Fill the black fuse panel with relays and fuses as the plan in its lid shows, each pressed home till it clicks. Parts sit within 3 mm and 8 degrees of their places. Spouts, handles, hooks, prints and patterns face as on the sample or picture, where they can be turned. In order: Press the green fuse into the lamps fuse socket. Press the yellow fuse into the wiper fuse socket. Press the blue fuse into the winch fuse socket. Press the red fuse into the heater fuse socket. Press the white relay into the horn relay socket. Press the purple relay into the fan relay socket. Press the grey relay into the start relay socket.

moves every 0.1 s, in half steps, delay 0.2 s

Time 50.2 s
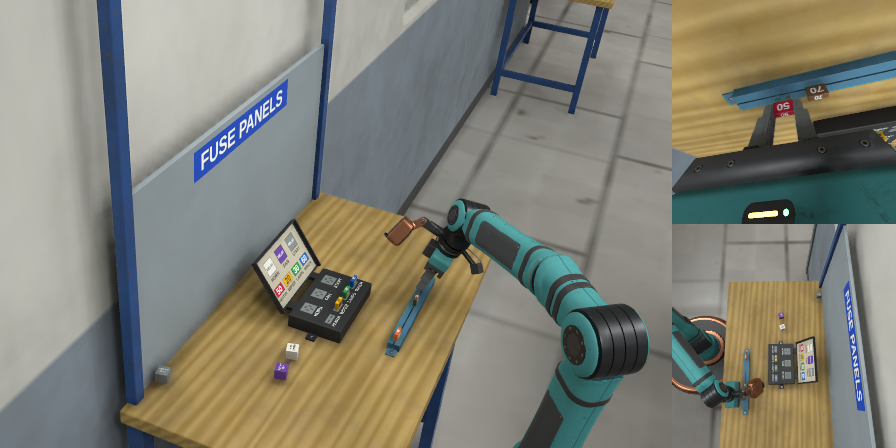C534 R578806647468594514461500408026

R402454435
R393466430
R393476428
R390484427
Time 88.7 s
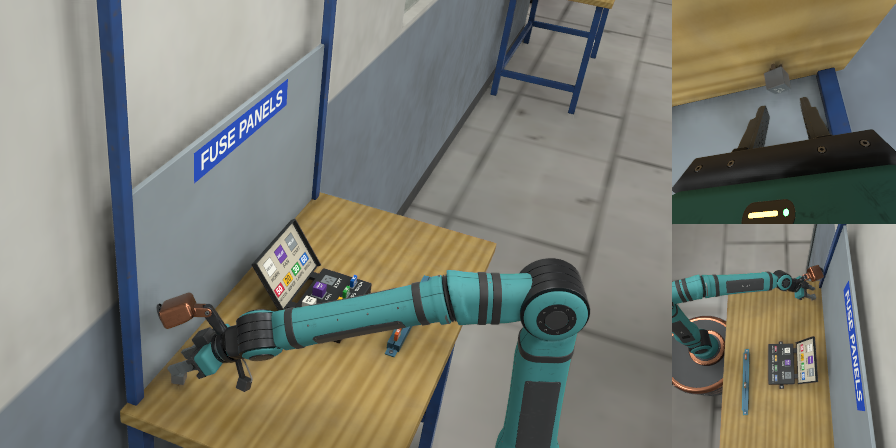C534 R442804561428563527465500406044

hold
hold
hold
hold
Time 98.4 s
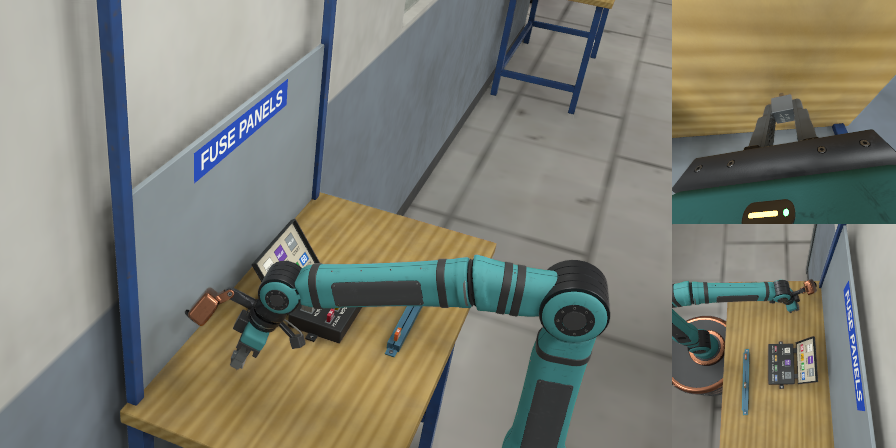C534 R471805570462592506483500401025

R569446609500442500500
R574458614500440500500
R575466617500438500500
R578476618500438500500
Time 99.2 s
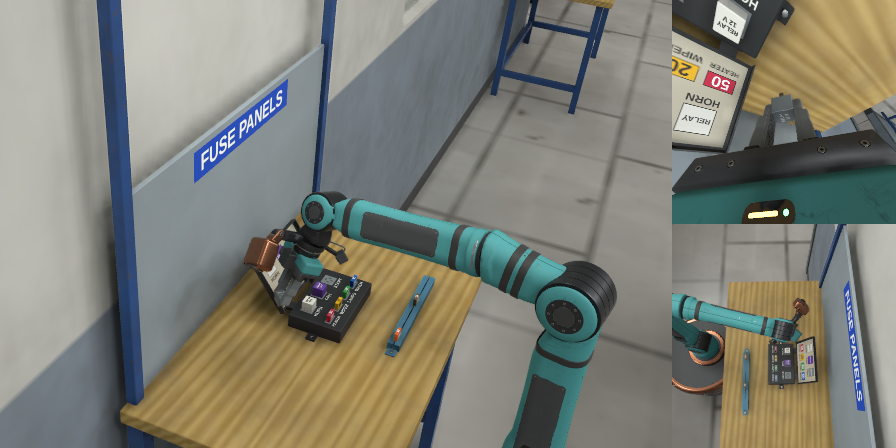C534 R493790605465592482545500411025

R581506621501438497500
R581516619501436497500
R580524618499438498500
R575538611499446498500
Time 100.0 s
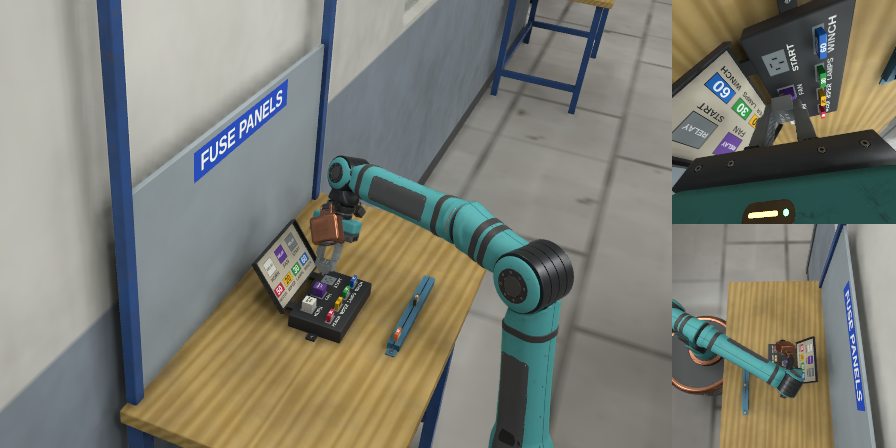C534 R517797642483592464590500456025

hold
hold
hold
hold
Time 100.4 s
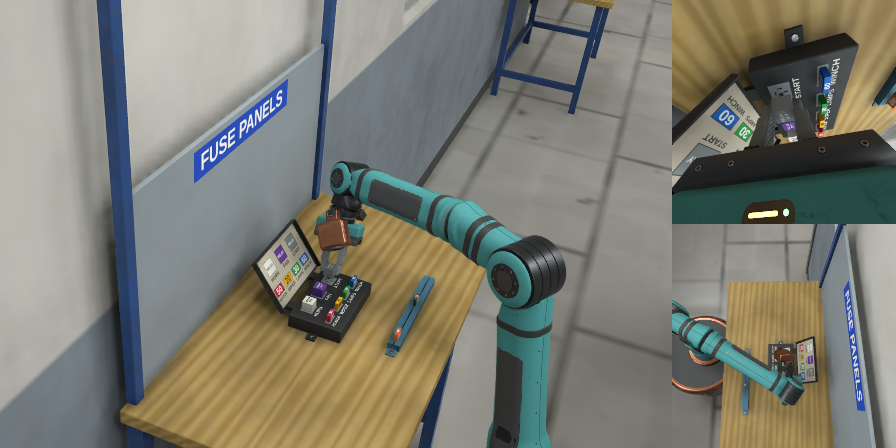C534 R520803647485592464592499460025

hold
hold
R501496497
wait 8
R502502499
R502508499503498501500
R500512500
R502512499
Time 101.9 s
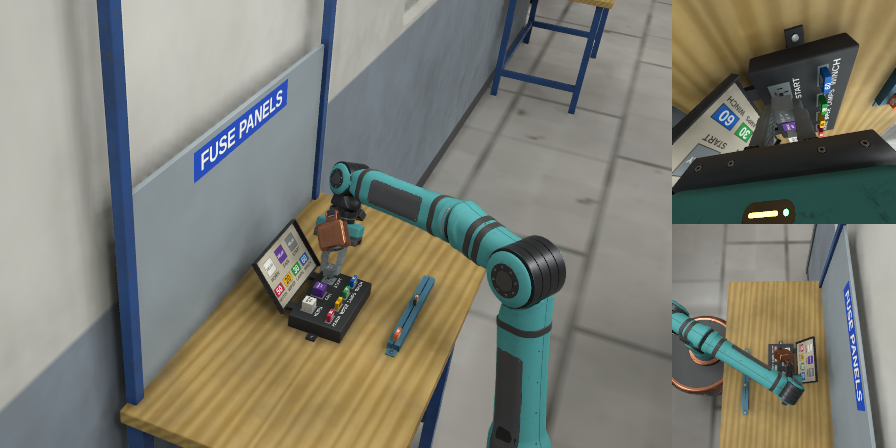C534 R520803647485592464592499460025

R501512497
R501510497
R501508497
hold
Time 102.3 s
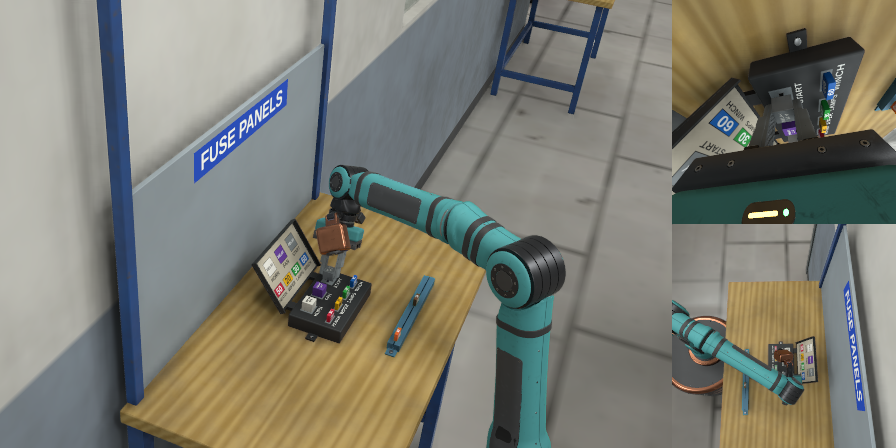C534 R520805647485592465592500461025

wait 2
R501512497
R501520497
R500528496
R501532493
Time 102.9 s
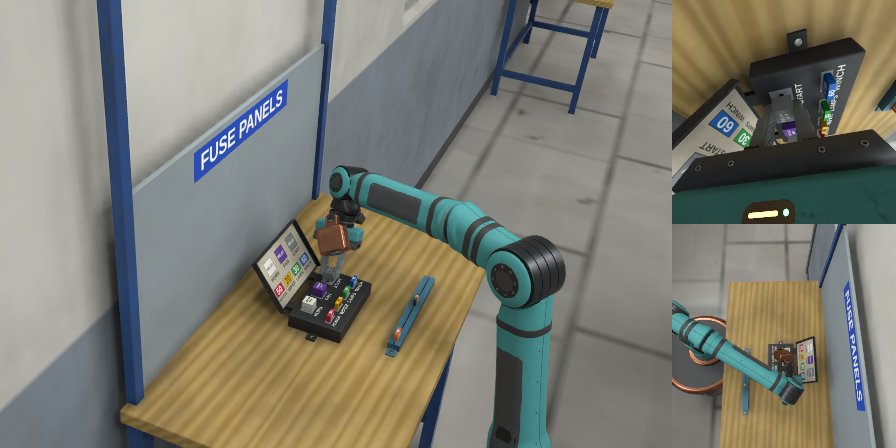C534 R520806647485592465592500461025

R501538493
R500540491
R499540492
hold
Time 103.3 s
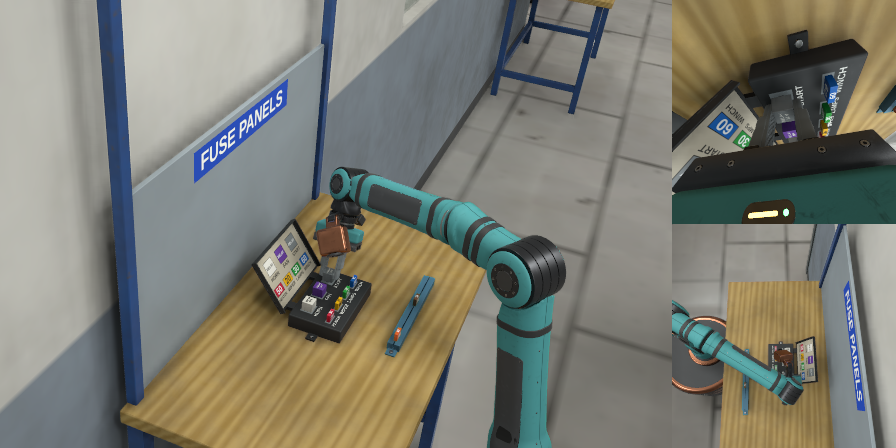C534 R520807647484592465592501461025

R499520494
R501508497
R501500497
R504494498
R503492497
hold
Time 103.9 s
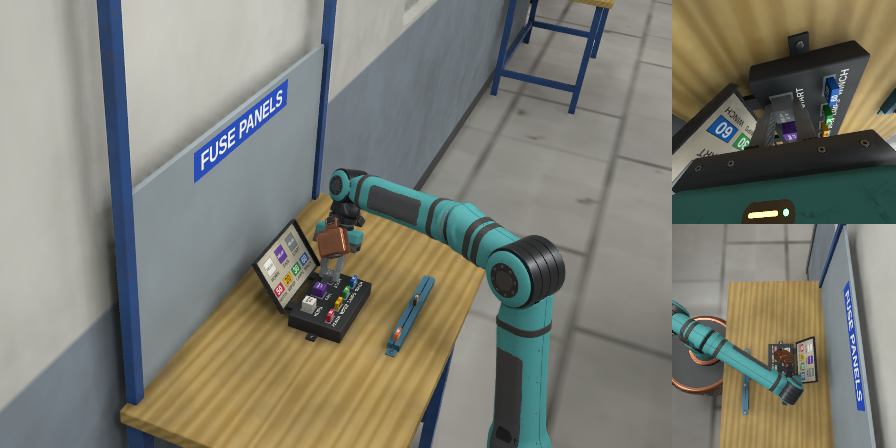C534 R520808647485592465592500461025

hold
R503492497500500500512
hold
hold
R502498499
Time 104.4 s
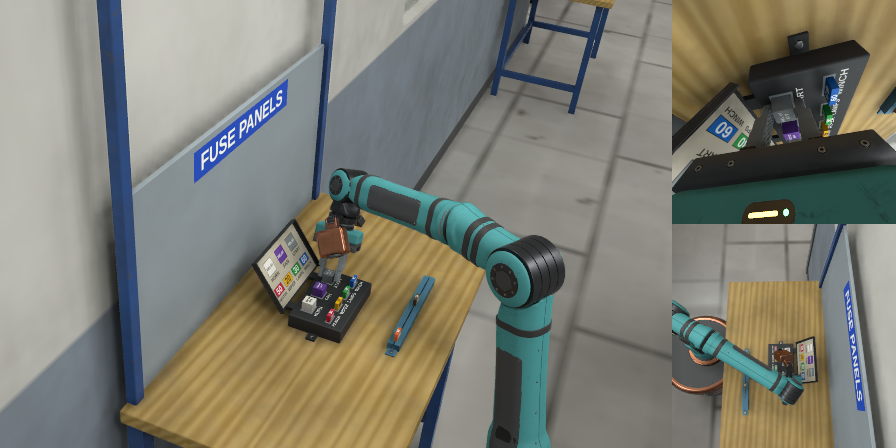C534 R520808647485592465592500461032

R502494499
R502470499
R502442499500500500525
R503418503
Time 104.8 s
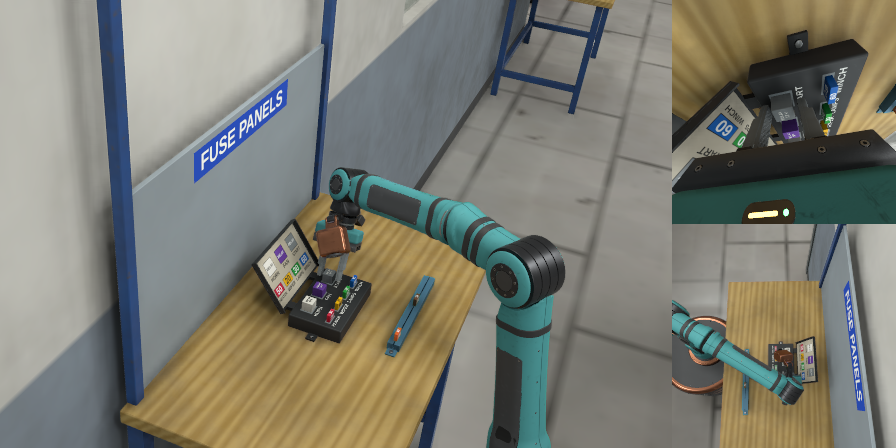C534 R520807647485592465592500461037

R506410508500500500528
R508412514
R511418519
R511432519
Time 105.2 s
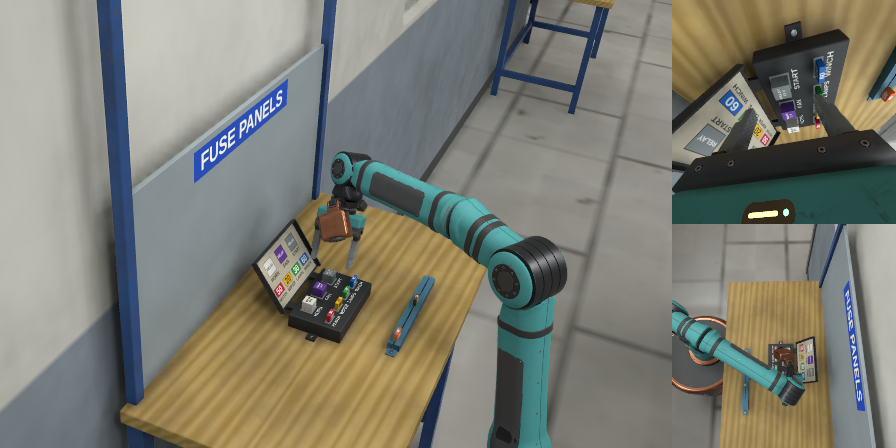C534 R520795648485592465592500461081

R509446516
R507466510
hold
hold
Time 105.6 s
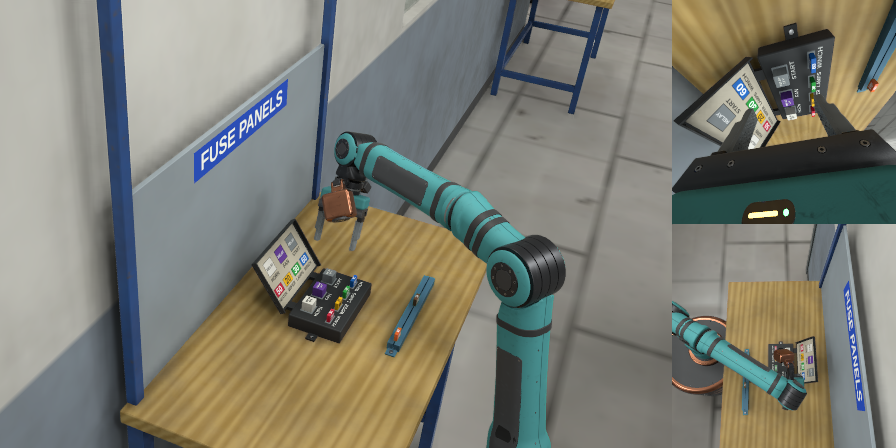C534 R522784651485592465592500461081

hold
hold
hold
hold
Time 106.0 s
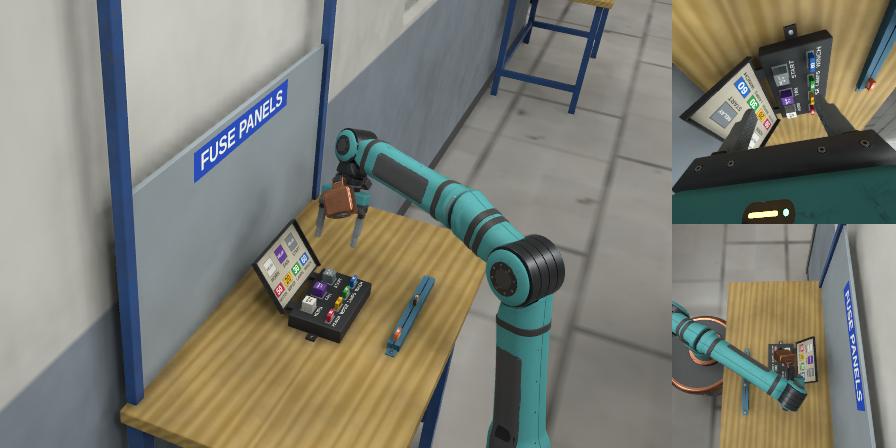C534 R522783651485592464592500461081

hold
hold
hold
hold
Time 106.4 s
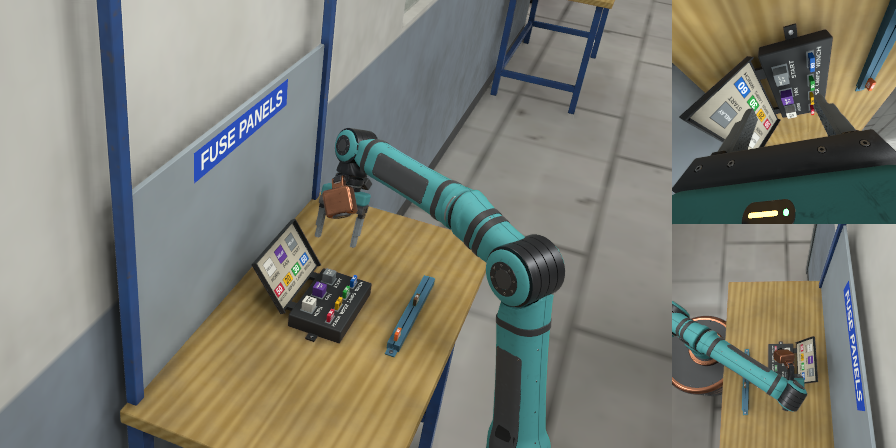C534 R522783651485592464592500461081

hold
hold
hold
hold
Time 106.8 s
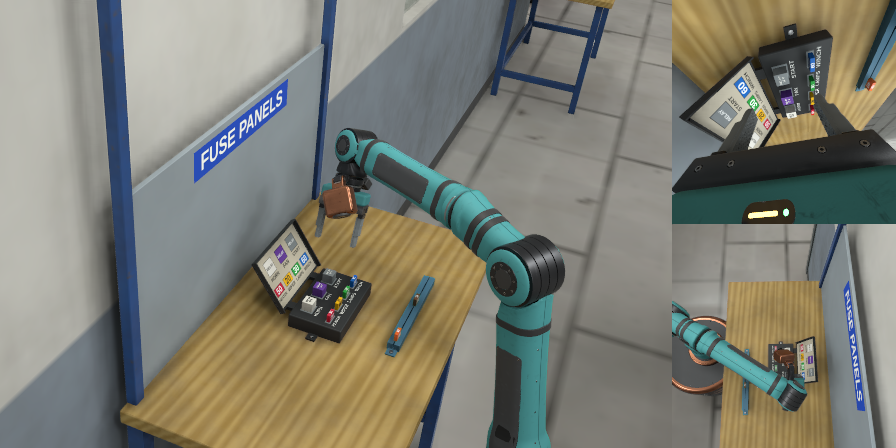C534 R522783651485592464592500461081

done
